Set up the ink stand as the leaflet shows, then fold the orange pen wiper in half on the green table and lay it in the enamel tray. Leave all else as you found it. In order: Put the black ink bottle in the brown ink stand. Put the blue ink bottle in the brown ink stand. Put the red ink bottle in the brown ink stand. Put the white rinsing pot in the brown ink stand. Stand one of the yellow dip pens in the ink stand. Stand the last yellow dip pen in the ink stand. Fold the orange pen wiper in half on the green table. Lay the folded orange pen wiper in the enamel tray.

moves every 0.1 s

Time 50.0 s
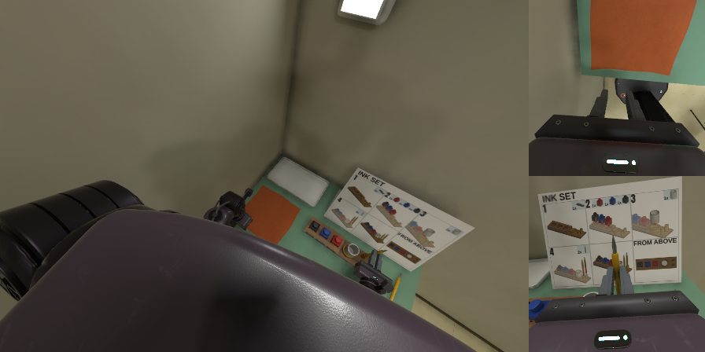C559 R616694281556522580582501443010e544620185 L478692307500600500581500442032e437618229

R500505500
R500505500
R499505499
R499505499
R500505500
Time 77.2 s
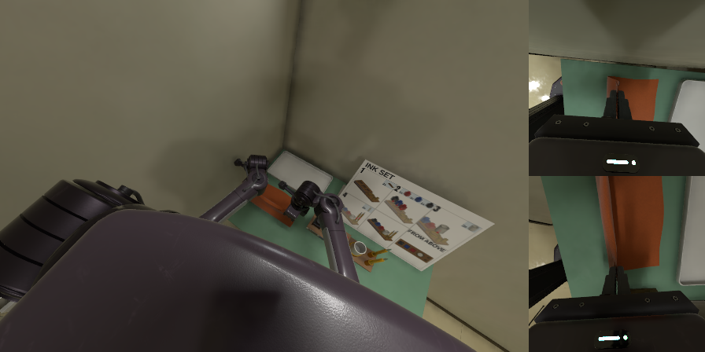C559 R532689319485599502558507581002e554627232 L491689348485599502558507581002e448628272

R527515534494500504500e517483552 L528515535495500504500
R524522530495500504500e523480549 L525521531496500504500
R519524524496501503500e520480541 L520524524496500503500
R515523518498501502500e515479535 L515524518497501502500
R511523513499500502500e510477533 L511524513498501501500
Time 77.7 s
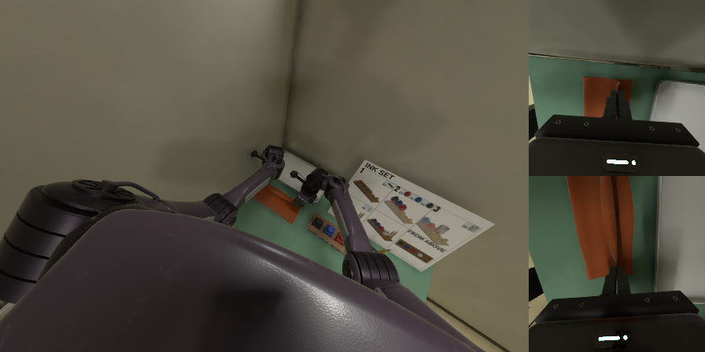C559 R542702333478597493558518580002e561617256 L501702362478597493557519580002e471621291

R509522509499500501500e505476532 L508522509499500501500
R507516506499501500500e501480525 L506516505
R504509503500501500520e499486517 L504509502500500500520
R501502499500500500500e499492509
Re499496504
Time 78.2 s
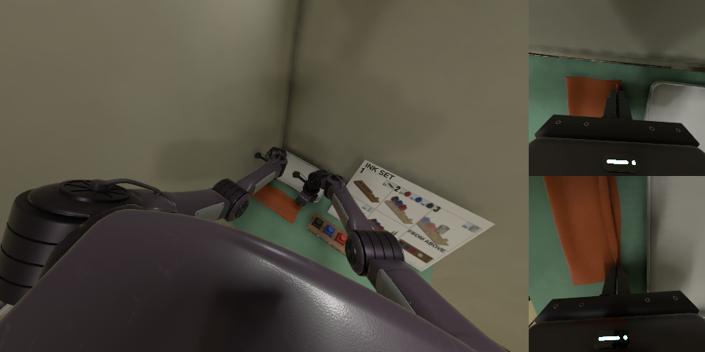C559 R544708337477597492558520579002e562608266 L504708365477597492557520580002e479614299

L499498498
hold
hold
hold
hold
hold
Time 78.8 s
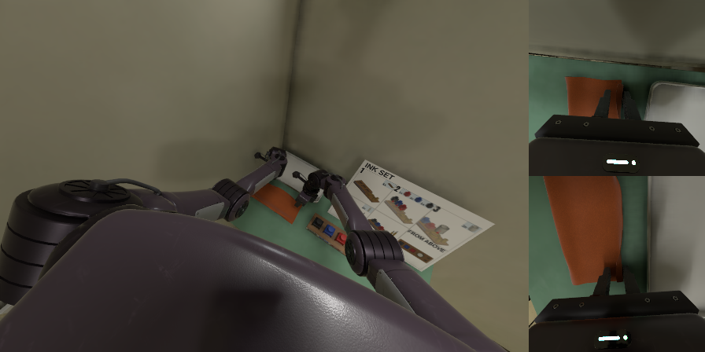C559 R544708337477597492558520579022e562608266 L504708365477597492557520580022e479614299

hold
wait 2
R501498496 L499498498
R501497495
L499498498
L499498498
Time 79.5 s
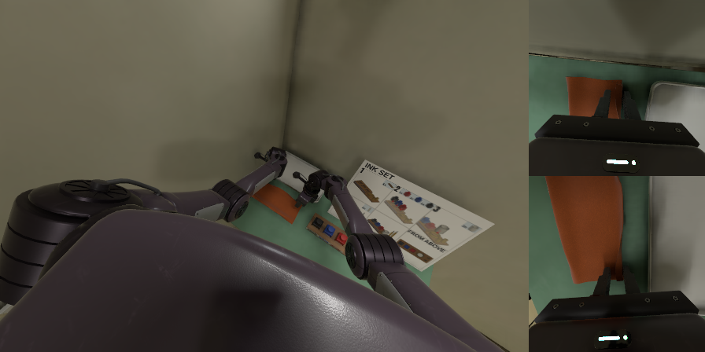C559 R544708336477597492558520579022e562610265 L504708365477597492557520580022e479614299

hold
hold
R499494501501500500504 L500494500501500499504
R500489502503499499500 L501490501502501498505
R501484501504500497500 L501484501504501498500
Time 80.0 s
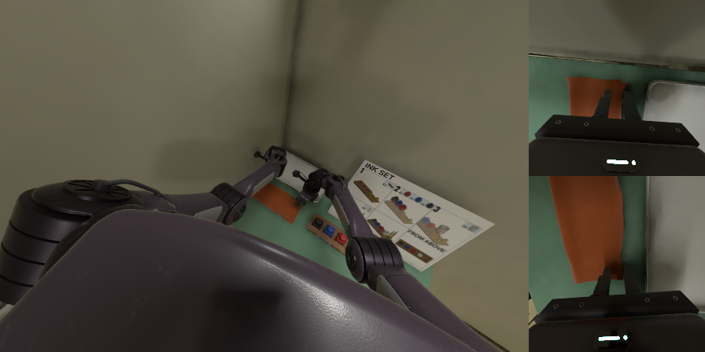C559 R544705337479598495557517580026e563611263 L504705365479598494558517579022e478616297

R501481498505500496507 L499480499505500497507
R493482489506500496500 L492482488505500496500
R485485477506500496500 L484485477506500496500
R478488469505500496500 L478488470506500496500
R476491467505500496500 L476491467505500496500
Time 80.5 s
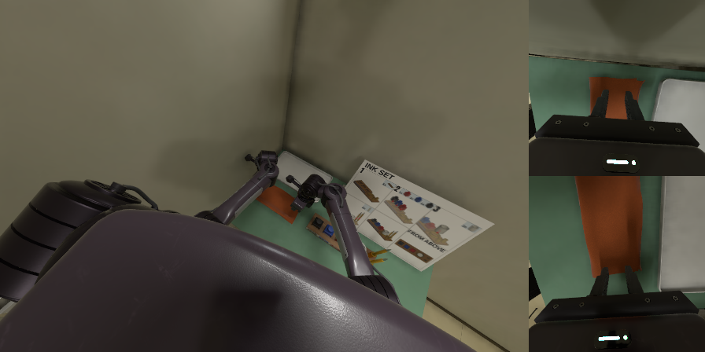C559 R538697327487599505559504581029e562623244 L497697356487599505559504581029e464626281

R480494472504500497500 L479494471504500497500e471509466
R485495478503500498505 L484495478503500498505
R489497486502500499500 L490497486502500498500
R494498491501500499500 L494498491
R497499495
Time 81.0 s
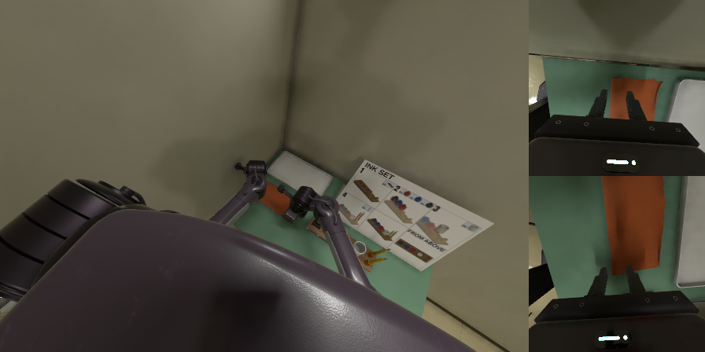C559 R531695319490599510559498581034e563627232 L490695348491599510559498581034e453629267

R499499497501500500497
R500499499
L500499499501500500500
hold
L499500498500500500503
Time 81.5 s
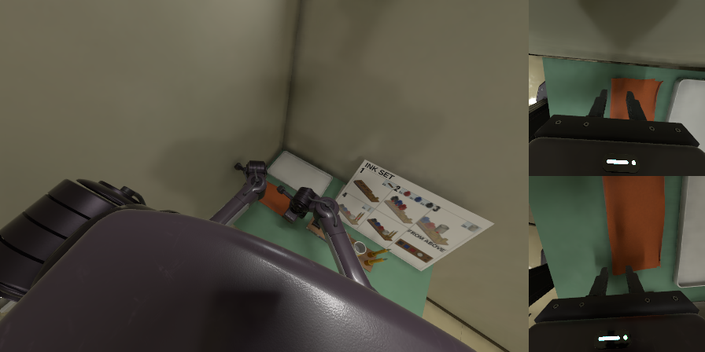C559 R531695319490599511559497581032e563627231 L490695348491599510559497581034e453629266

hold
hold
L501499499
L501499499500500500497
L500499499
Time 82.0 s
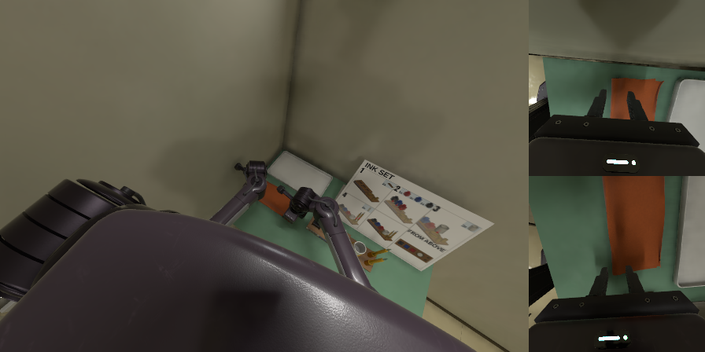C559 R531695319490599511559497581032e563627231 L490695347491599510559498581037e453629266

hold
R500500500 L500500499
R500501501
R501500500
hold
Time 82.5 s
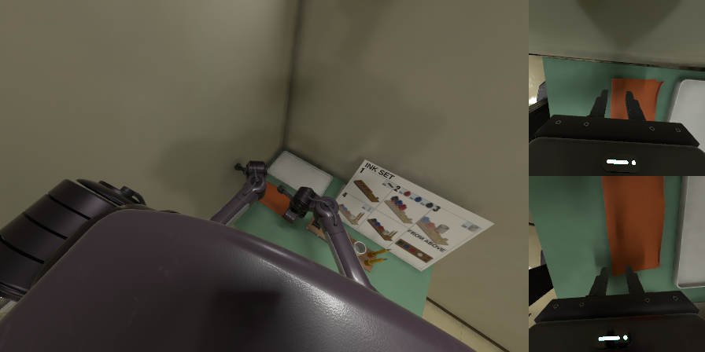C559 R531695319490599511559497581032e563627232 L490695347491599510559498581032e453629266

hold
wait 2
R500504499499500499500 L500503500
R501509498499499498500 L499509500500499499500
R502517496498499497500 L498517500500499498500
R504524495498500495500 L498524500500499498500
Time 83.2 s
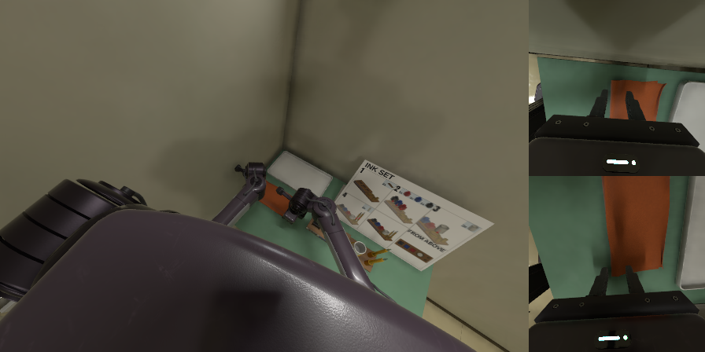C559 R532699318493599508558497582032e565626234 L490699348492599510558497581032e457629265

R504523496498500495500 L498523499500499498500
R503519496498500496500 L499518499
R501513497 L499513499501500499500
R500509498 L500508499
R500504499 L500504499
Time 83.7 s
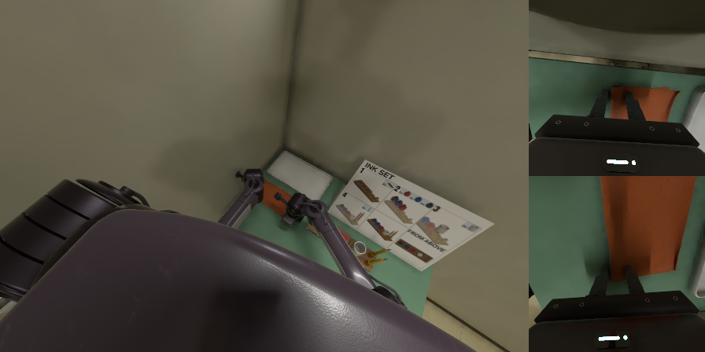C559 R533709317499600506558496582031e566625237 L489709348494599510557495582032e462628263

R501501500501499500493 L500501500500500500492
R502501501 L501500502
R502501502500500500485 L502500503500500500485
R503501503 L503500504501500500500
R503500503501500500478 L503500503501500499477
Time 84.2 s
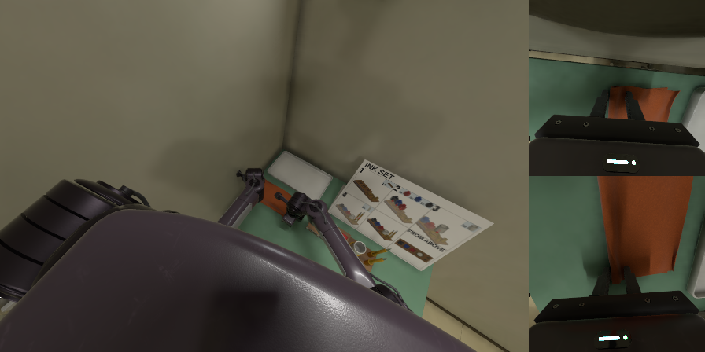C559 R534709319499600507557495582018e567624239 L490709350494599510557495582024e463628265

R502501502 L502500502501500499500
R503501502501500499494 L502500501501500499495
R503501502501500499494 L502500503501500499495
R504501503501500499495 L503500504501500499495
R504500503501500499495 L502500503501500500495
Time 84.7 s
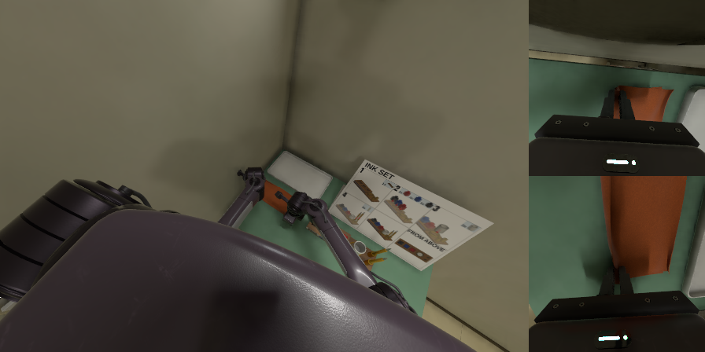C559 R535709321500600508557493582009e568624240 L492709351497599512557492582009e465628266

hold
hold
R501501499
R501500499 L500499500
R502495500 L501494501501499500500
R502488502501500500500 L502488502
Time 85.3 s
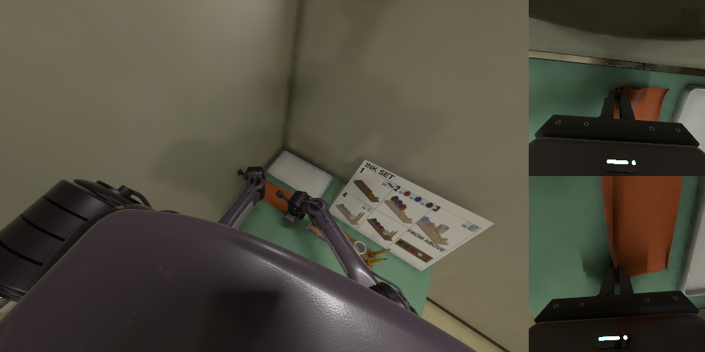C559 R535708321501600509557492582008e568624239 L492708352496599513557492582008e464628265

R503477504503500501500 L504477504502500500500
R505468506504499502500 L505467506503500500500
R506461508505500502500 L506461507504500500500
R508459510505500501500 L508459509504500499500
R512460514506500499500 L512460515505500498500
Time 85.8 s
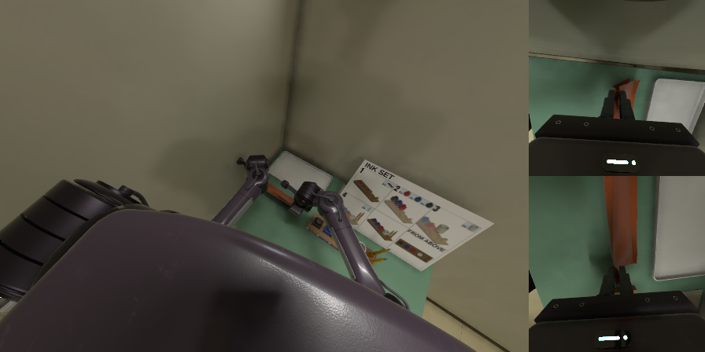C559 R539688326498598518557486581008e568625235 L496688357497598520557485581008e459628267

R517462521507500498500 L518462521506500497500
R525466528508500496500 L526465529508500495500
R531469534509501494500 L531469535509501494500
R534475537510501492500 L534475538510501493500
R534481539510501491500 L535481539510501493500
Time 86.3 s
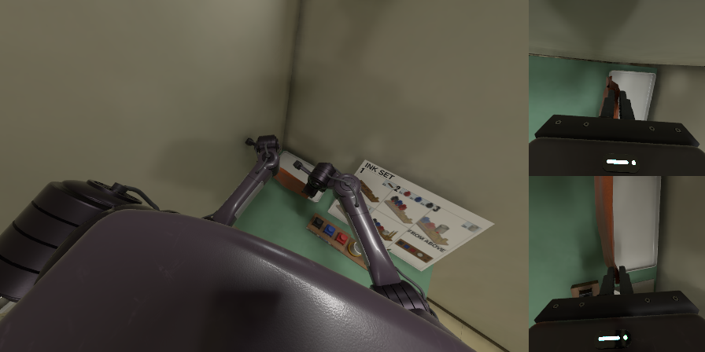C559 R554672344509594534555467577008e575622241 L511672375508593535555467577008e466626277

R535492540508502490500 L535491540511501493500e532490515
R536501542508503489500 L535499542511500492500e528488518
R536505542508504488500 L536504542511500492500e519487524
R535506541507503488500 L536506541511501492500e515485529
R531508537507503490500 L532509537510501492500e516482529
